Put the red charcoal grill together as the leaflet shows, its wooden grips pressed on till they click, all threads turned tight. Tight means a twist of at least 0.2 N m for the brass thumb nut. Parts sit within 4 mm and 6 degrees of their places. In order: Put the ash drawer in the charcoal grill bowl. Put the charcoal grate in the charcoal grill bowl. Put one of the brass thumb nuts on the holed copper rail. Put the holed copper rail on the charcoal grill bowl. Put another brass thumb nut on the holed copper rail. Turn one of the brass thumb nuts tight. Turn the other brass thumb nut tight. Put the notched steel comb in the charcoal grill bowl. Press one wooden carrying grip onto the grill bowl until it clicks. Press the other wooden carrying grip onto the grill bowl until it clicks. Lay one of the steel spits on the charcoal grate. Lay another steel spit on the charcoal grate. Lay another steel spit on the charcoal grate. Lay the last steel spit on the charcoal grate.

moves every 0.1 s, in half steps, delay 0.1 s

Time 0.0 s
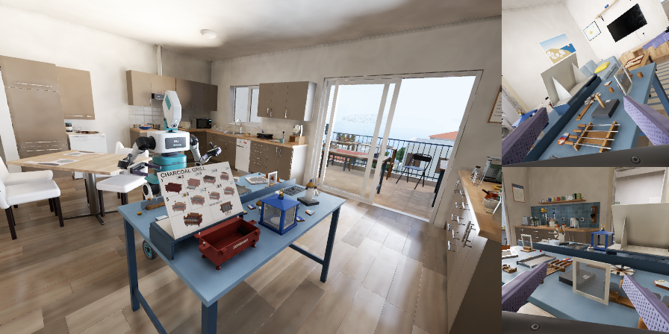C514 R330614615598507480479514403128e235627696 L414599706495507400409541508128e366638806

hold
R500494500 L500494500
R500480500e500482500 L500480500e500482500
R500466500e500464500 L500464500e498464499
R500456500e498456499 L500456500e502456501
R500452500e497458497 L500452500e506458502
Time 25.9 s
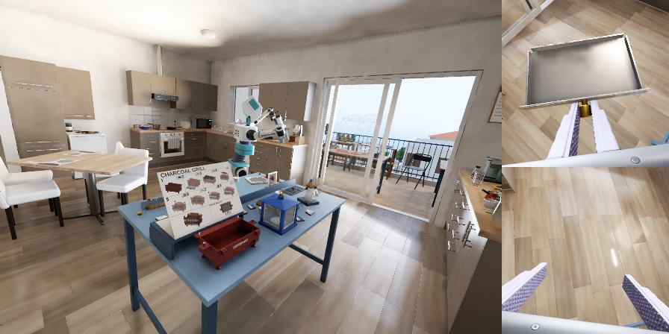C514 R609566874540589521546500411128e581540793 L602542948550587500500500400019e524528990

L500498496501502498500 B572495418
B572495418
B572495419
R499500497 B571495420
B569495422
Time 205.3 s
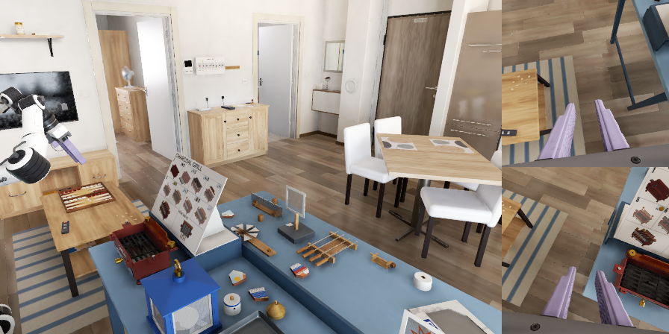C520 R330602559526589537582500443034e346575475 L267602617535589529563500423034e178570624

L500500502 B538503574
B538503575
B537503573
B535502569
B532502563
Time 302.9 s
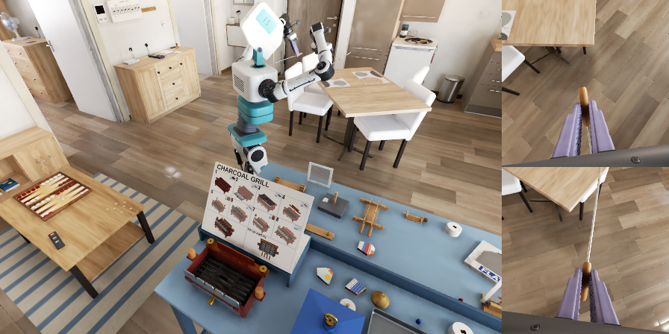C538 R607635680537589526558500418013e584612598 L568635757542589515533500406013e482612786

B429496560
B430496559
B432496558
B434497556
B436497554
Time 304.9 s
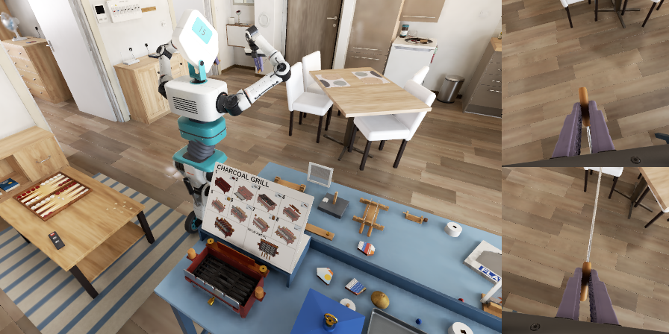C538 R509635679517589542593500463013e536612598 L434635722527589536579500439013e351612705

hold
hold
L500500500 B497500501
B489500506
B476500513
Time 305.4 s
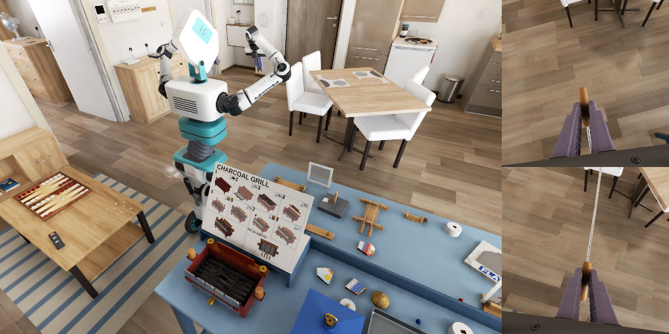C538 R509635679517589542593500463013e536612598 L435635722527589536579500439013e351611705

B462499520
B452499525
L496496495 B445499529
B441498531
B440498532
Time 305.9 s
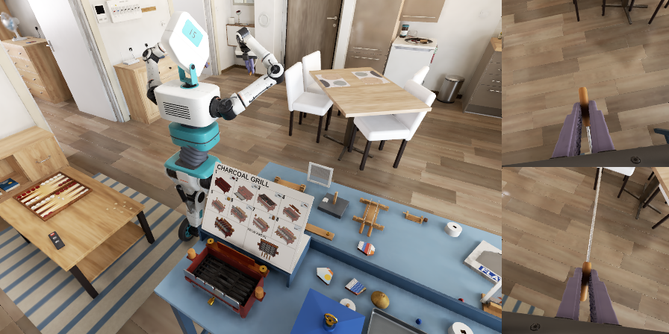C538 R492635667514589543595500470013e526612589 L414635705524589538584500445013e332611681

B442498531
R500500500 B448499528
B457499523
B468499517
L504502505 B481499511
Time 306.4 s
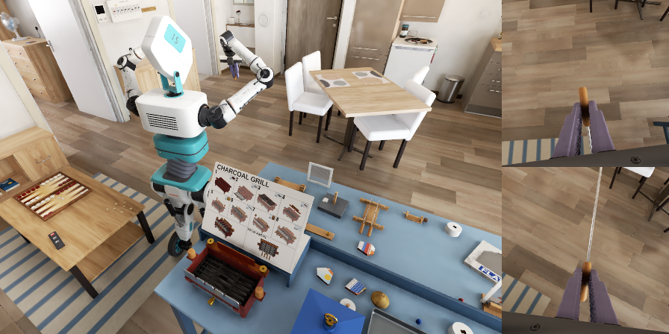C538 R468634647509589545598500482013e511612572 L387634675520589541590500455013e308612640

B493500504
R504502505 B496500499
R502502504 B491500495
B483500493
B475501492
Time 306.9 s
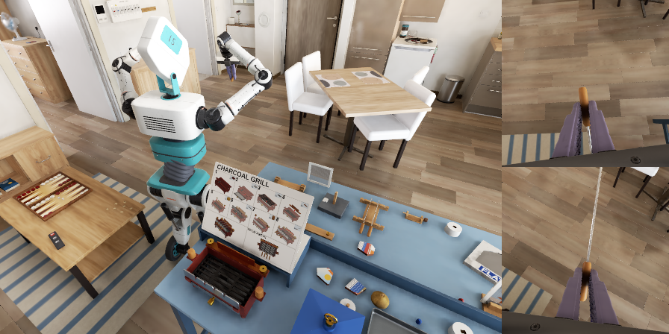C538 R467635644508589544598500482013e510612569 L385635671519590540590500456013e307611637

B468501490
B462500487
B457500485
B452501483
B447501481
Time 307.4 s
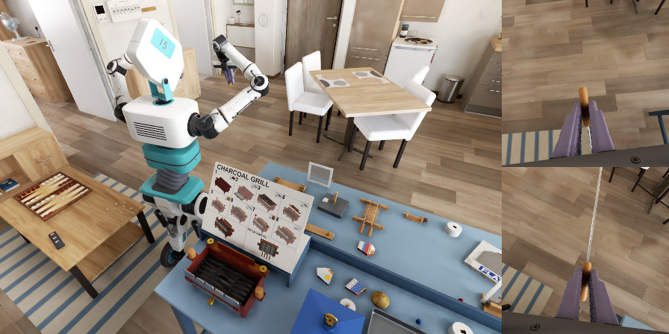C538 R465635619510589544597500477013e503612540 L384635651521589539588500452013e304611619

B443501480
L501500498 B439501479
B436502477
L499500497 B433502476
B431501476
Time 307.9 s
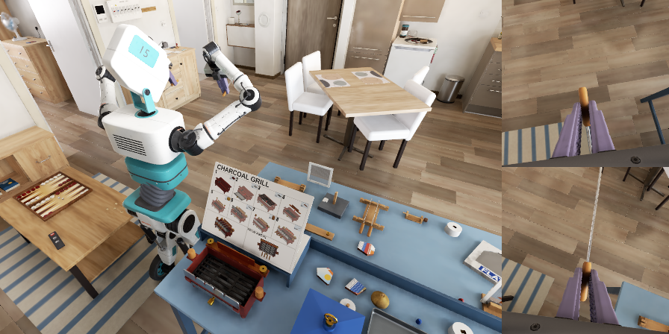C538 R460635585513589543595500470013e493612507 L382635623524589538584501445013e300611599

B430501475
R501500498 B430502475
B430502475
B431502476
B432501476
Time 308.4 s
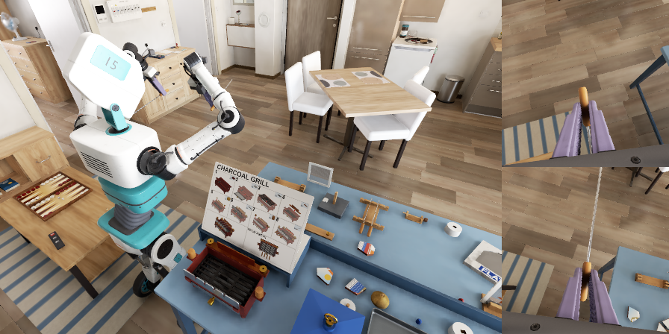C538 R448635537518589542592500460013e471612451 L374635583528589535577501437013e290611565

B434501477
B437501478
B440502479
B444501480
B449501481
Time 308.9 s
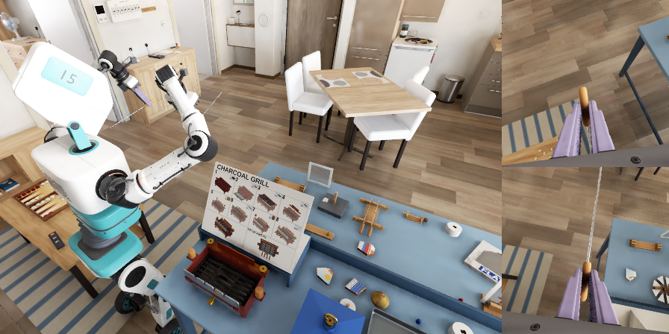C538 R436635502521589540588500453013e454612419 L366635553531589533572501431013e281611545

B454501483
R501500503 L501500503 B459501486
B465500488
B471500490
B478500492
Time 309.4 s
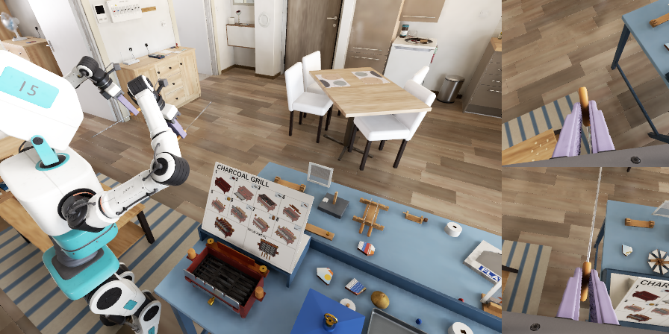C538 R423634474524589539585500447013e436612388 L357634530533589531568500426013e272611526

B485500494
B491500497
B497500498
B500500494
B500500485
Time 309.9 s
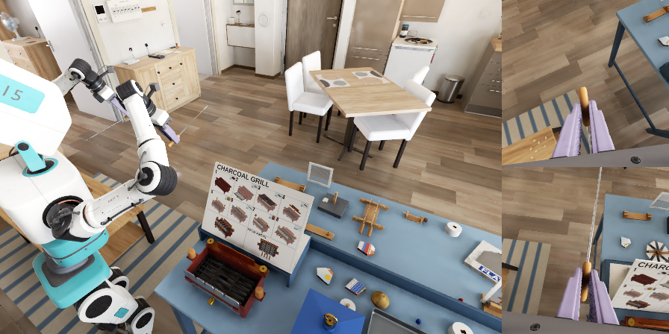C538 R421634468525589538584500446013e433612383 L355634524534589530566500425013e271611523

B499500476
B498500467
R501500498 L501500498 B498500459
R501500498 B497500452
R501500498 B497500446
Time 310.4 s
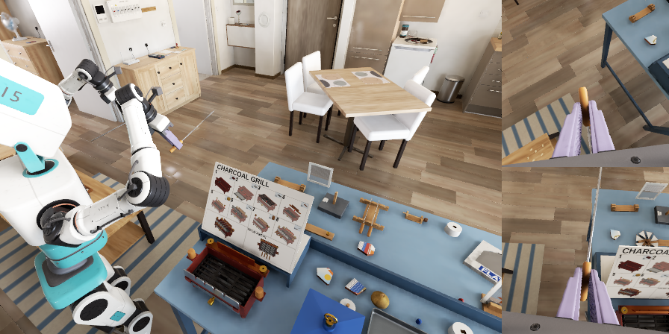C538 R426635456528589535578500438013e429612371 L367635519536589526558500419013e283611527

B497500440
L501498498 B497500434
R501500498 B497500429
B497500426
B496501423
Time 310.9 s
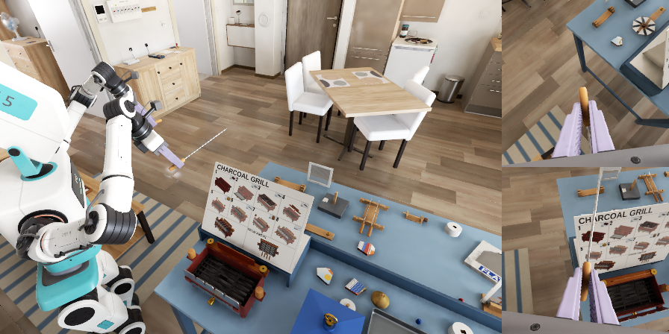C538 R434635425536589528561500421013e416612342 L392635501542589517537500407013e311611528

B496501421
L498500499 B497500420
B497500421
B496500422
B496500424
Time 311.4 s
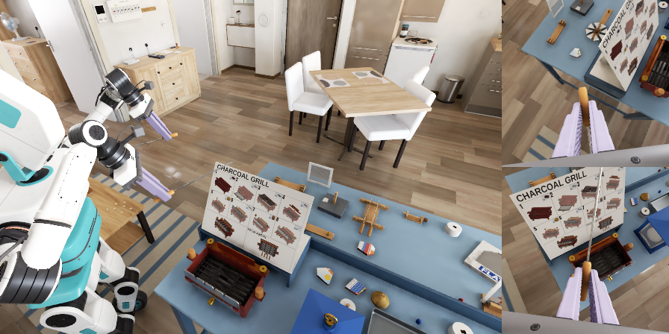C538 R432635386543589516534500406013e390612311 L415635470545589504507501400013e347611521

B497500428
B497501432
B497501436
B497500442
B498500449
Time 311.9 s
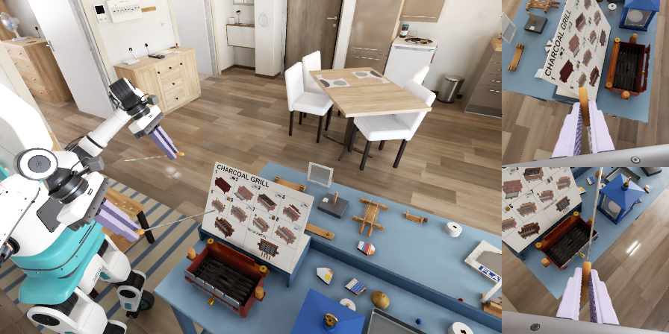C538 R421635352545589503507500400013e359612292 L427635438544589491480501402013e375611506

B498500456
R501500503 L501500503 B498500463
B499500472
B500500480
R503500502 L501500503 B500500489
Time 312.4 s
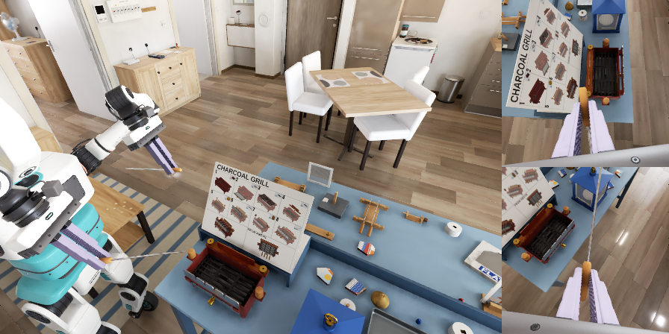C538 R409635335545589496491500400013e340612285 L430635419542589484464501407013e390611494

hold
hold
hold
L500500500
hold
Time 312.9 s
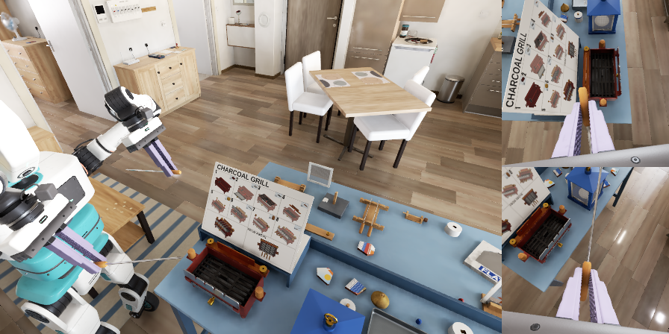C538 R409635333545589495489500401013e338612285 L430635417542589483462500407013e391611492

hold
L500512488501508498500
L502524475505518496500
L504536464506526494500
L505544456506532494500
L504546453506534494500
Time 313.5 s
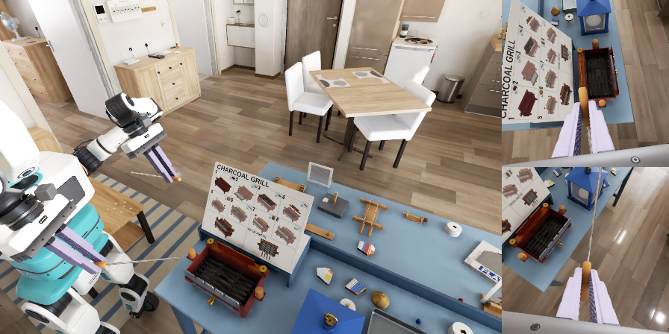C538 R408635333545589495489500401013e338612285 L431640412542589481452504413013e393614491

L503546454507534493500
L505546456507534493500
L503548454507534493500
L503548454506534494500
L503546454506534494500
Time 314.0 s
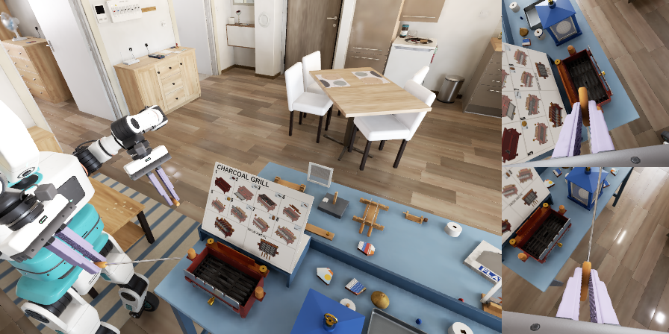C538 R409635333545589495489500401013e338612285 L432654398540588473424515436013e399621486

L503546454509532494500
L503546454507532493500
L503546454507534493500
L503546454507534493500
L503546454506534494500
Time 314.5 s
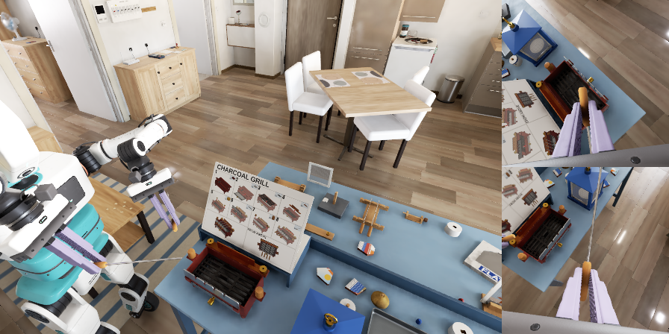C538 R408635333545589495489500401013e338612285 L433666386536588468410523462013e403626480

L503548454506534494500
L505548456507532493500e511516469
L502546456507532493500
L502546456507534493500
L502546456507534493500
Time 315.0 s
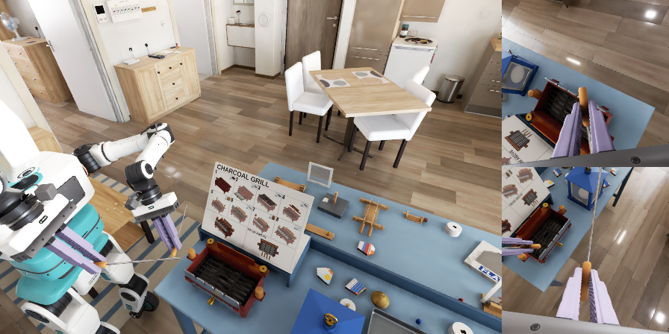C538 R409635333545589495489500401013e338612285 L434679373530588463405530494013e406632472

L503546454507534493500
L502548456507534493500
L502546456506532494500
L502546456506532494500
L502550456507534493500
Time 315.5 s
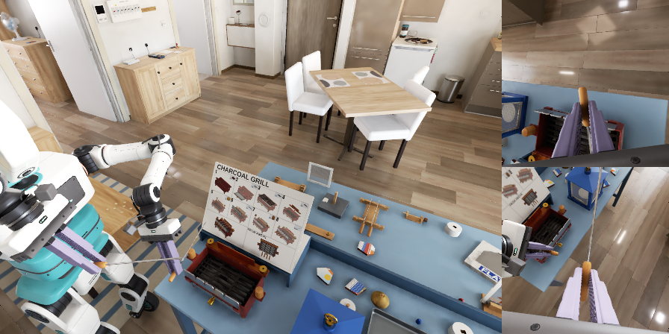C538 R408635333545589495489500401013e338612285 L435694359522589461412535530013e409640459

L502552461507530493500
L502552475503518495500
L501544491499508497500
L500526500
hold
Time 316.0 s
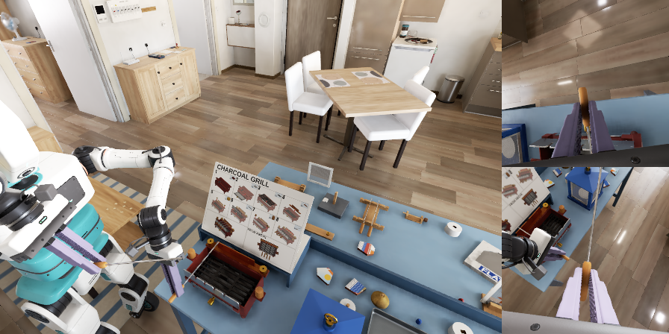C538 R409635333545589495489500401013e338612285 L435706352519590460421538548013e409646453

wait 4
L502498501
hold
hold
hold
L500502500496500502500
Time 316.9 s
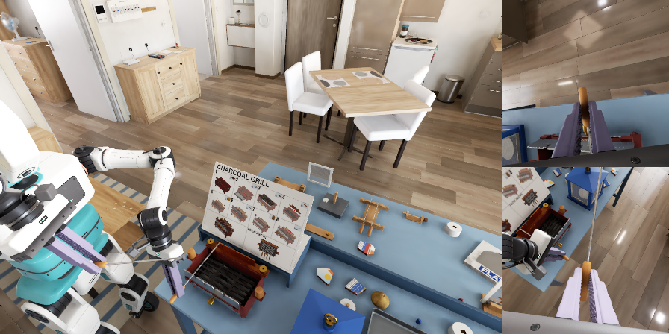C538 R409635333545589495489500401013e338612285 L435707353519590460421538548013e409647454

L502506501491500506500
L501512503488500507500
L501518503488500507500
L503514507
L505510508
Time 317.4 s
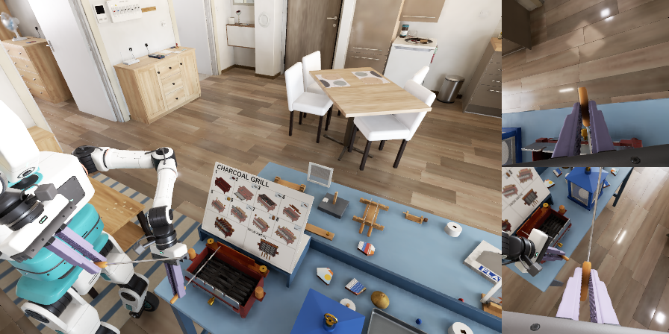C538 R409635333545589495489500401013e338612285 L435710353515587453419537545013e409651458

L504504505500500500500
hold
hold
hold
L501500503
L504500505
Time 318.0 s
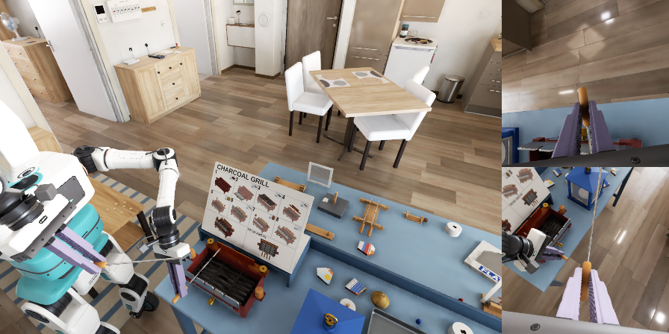C538 R408635333545589495489500401013e338612285 L436711354514587453418537544013e409652459

L505500508
L506500509
L505502508
L506502509
L505500508
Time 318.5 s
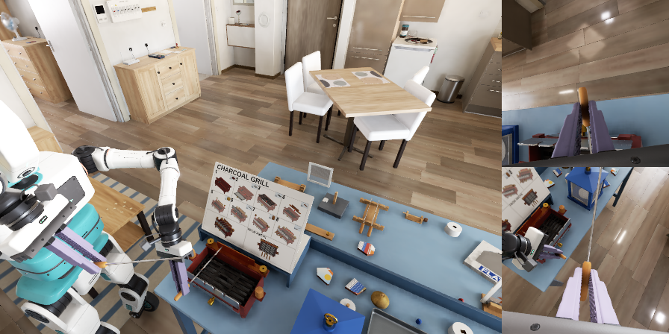C538 R409635333545589495489500401013e338612285 L437711356514587453418537544013e409652461

L502500504
hold
hold
hold
L509502515
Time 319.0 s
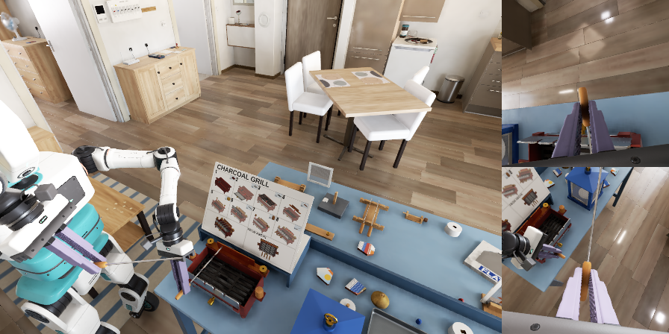C538 R409635333545589495489500401013e338612285 L438712357514587453418537544013e409652462

L515504529
L513508525504500498500
L507514512508500495500
L503516502508500495500
L500516500508500495500
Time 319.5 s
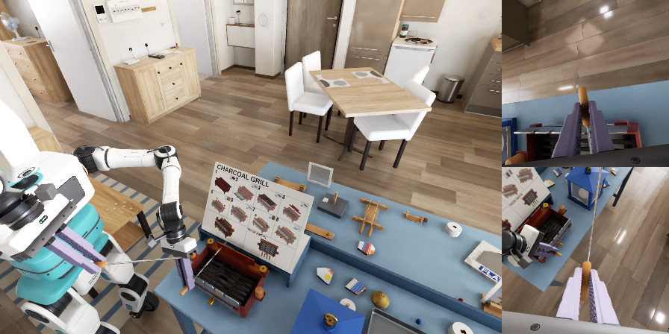C538 R409635333545589495489500401013e338612285 L440714362516588455419537546013e409652464

L502516501509500494500
L500514500508500495500
L500508500
hold
hold
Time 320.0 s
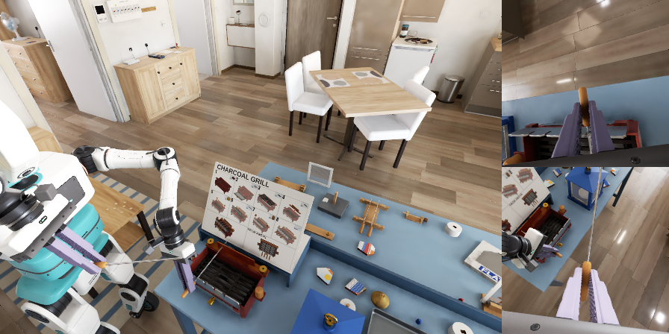C538 R408635333545589495489500401013e338612285 L441717362519590460420537548013e409652461

hold
hold
hold
L498500499
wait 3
L499500502500500500513
hold
L500500500
hold
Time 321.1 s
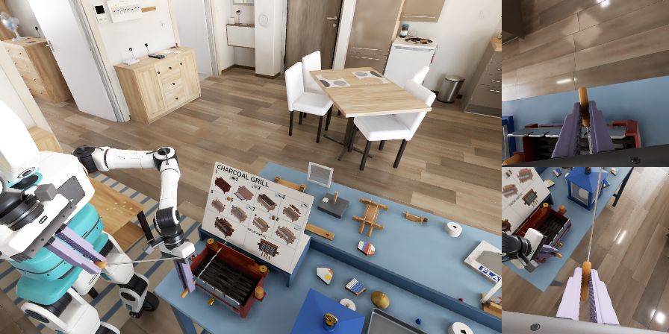C538 R409635333545589495489500401013e338612285 L440717362518590460420537548013e409652461

hold
hold
L498492503
L495476511
L494460513
L494446510
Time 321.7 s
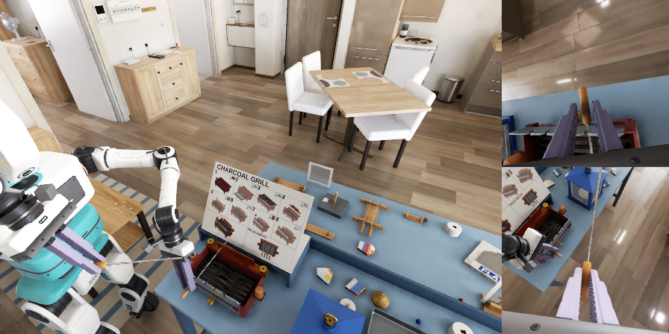C538 R409635333545589495489500401013e338612285 L440714363519590460420538548026e409650463

L497446508
L498456506
L499474502
L498488499
hold
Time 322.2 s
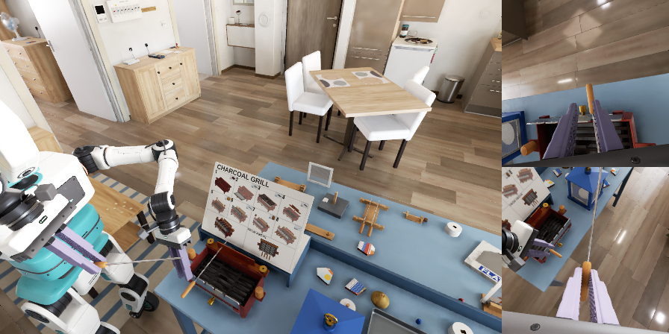C538 R408635333545589495489500401013e338612285 L439703365519590460420537548026e409645465

hold
hold
R513518501496492500500 L499498509499490502500
R529538502492482502500 L499496521498480503500e498488518
R543554504489476502500 L497494531496474507500
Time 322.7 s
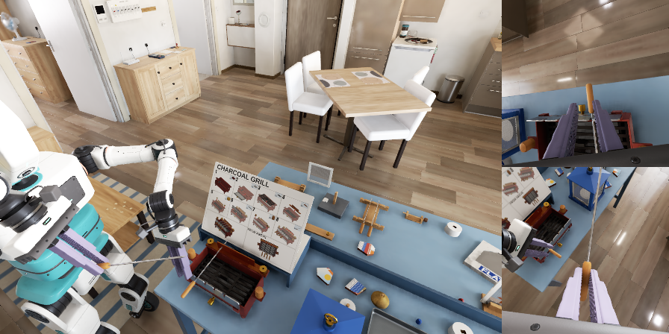C538 R410637333545589495494498400013e338613285 L438702366520590461418537543026e409645465

R552564505487470501500 L495490537495468508500
R556568505486468500500 L494490539496466509500
R556570505486468500500 L492490538497466508500
R556570505486468500500 L492492538496466507500
R554568504486468500500 L494492539495464508500
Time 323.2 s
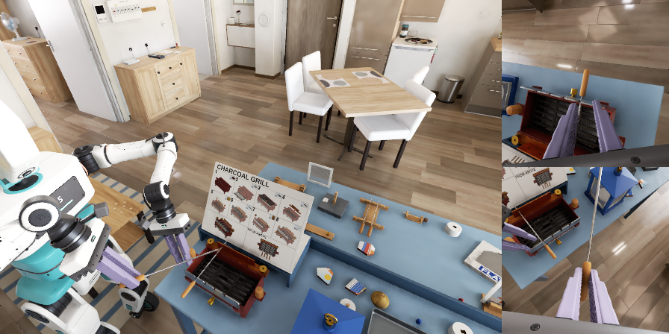C538 R425656334544590496523485404013e346621286 L437700376525590464406532514026e407642474

R554568504486468500500 L494494539495464508500
R554570504487468501500 L492496538495466508500
R554568504487468501500 L492498538495466508500
R554568504486468500500 L494498539495466508500
R556568505486468500500e528524520 L492500538493466507500
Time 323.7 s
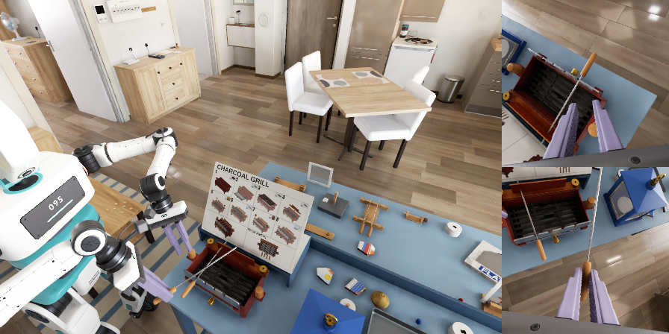C538 R440675336543590498551474418013e354630289 L435698387530590468405524480026e405642482

R554570504486470500500 L493504536493466507500
R554568504486470500500 L495508537494466506500
R554568504486468500500 L492510538494466506500
R552570505486468500500 L492510538491464506500
R547570504487472501500 L493512536491464506500
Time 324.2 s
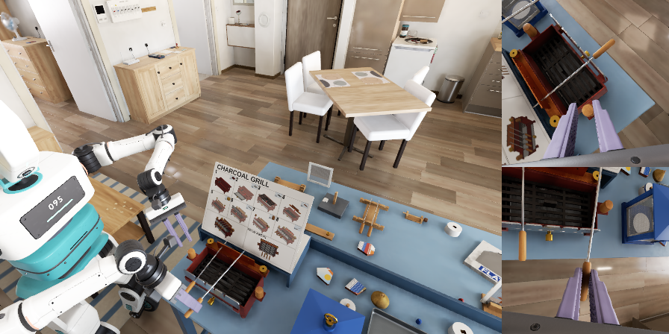C538 R457697337542591499575464445013e364640299 L433700398535590473418515445026e402643492

R529562502493484500500 L493514536492466505500
R511548502498494499500 L493516536492466505500e487502527
R502524501 L493516536492466505500
R500506500 L493514536492466505500
R500498500500500500500 L493516536491466503500
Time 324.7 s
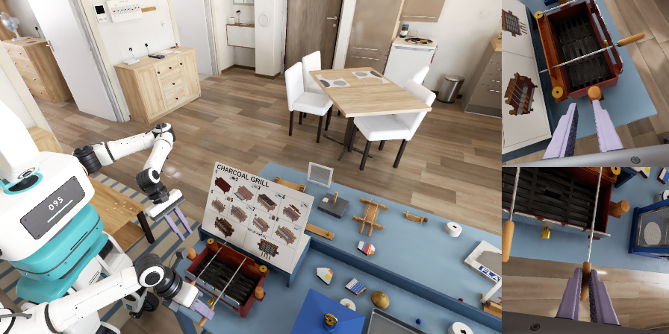C538 R461708337542591499579463452013e367645301 L431704408539589477438508422026e399644497

L493516536491468503500
L493512529494474506500
L497508519496482502500
R500500500 L498506511497490501500
hold
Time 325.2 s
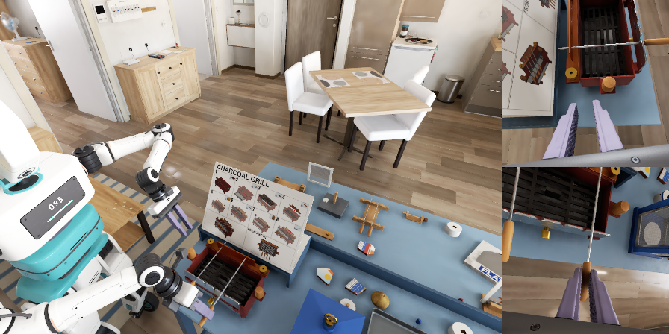C538 R461708337542591499579463452013e367645301 L430707415542589481458500409026e396647503

hold
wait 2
R499502502493500503500
R499506502490500505500
R501512503488500507500
R503518502488500507500
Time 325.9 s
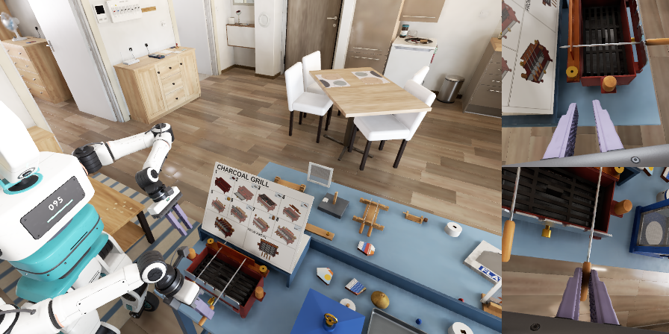C538 R461708338540591495580462454013e368645304 L430707415542589481459500409026e396647503

R506514506
R503510509
R501504506500500500500
hold
hold
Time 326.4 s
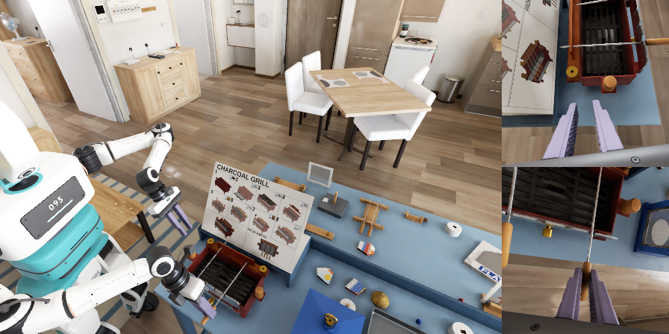C538 R462711339537592491581462456013e371646309 L430707415542589481459500409026e396647503

R500500500
R502500501
R502500504
R505500508
R505502508
R503502509
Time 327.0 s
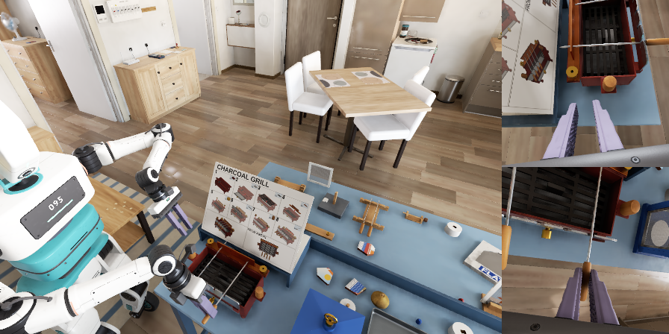C538 R463711340537592491581463456013e372646310 L430707415542589481459500409026e396647503

R505500510
R505500508
R502500504
hold
hold
R509502515
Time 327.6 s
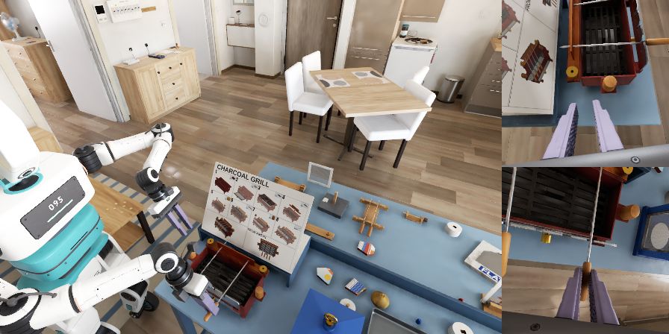C538 R464712342537592491581462456013e372646312 L430707415542589481459500409026e396647503

R518506528
R515510524504500498500
R507514512508500495500
R501516503509500494500
R500514500508500495500
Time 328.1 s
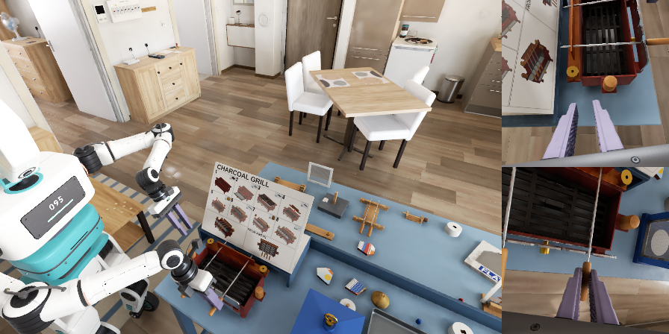C538 R466714347539592493581463455013e374648316 L430707416542589481459500409026e396647503

R502514501508500495500 L500500500
R502514501508500495500
hold
hold
R500500500
